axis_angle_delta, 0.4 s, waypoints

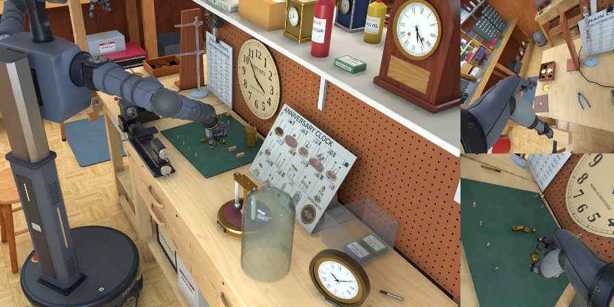R 372 -506 53, 0 0 -100, 99 12 0, 9, tips 15 29 124, 16 63 126, 6 43 65, -10 41 58, -21 40 53. L 540 175 457, 0 0 -100, -100 0 0, 96, tips 15 12 123, 21 -106 124, 4 -106 125, -13 -107 122, -28 -104 102. Base. Camera -1114 -1381 1111, 74 40 -54, 48 -88 0

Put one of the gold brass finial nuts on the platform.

right position: 0.1 0.0 1.1; gripper: 0.0; thumb: 0.3 1.6 -0.4; index: 0.2 -1.6 -0.5; middle: 0.0 0.1 -0.2; ring: 0.0 0.1 -0.1; little: 0.0 0.1 -0.1
left position: 0.0 0.0 0.0
base: 0.0 0.0 0.0
